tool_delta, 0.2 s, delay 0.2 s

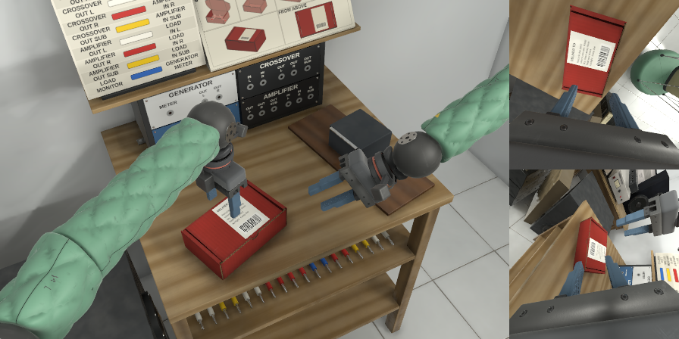R 89 793 664, -85 52 -2, -52 -84 15, 40. L -111 788 656, 0 100 0, 71 0 -70, 60. Base. Camera 968, -4 73 69, 100 6 0

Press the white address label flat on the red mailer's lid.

done
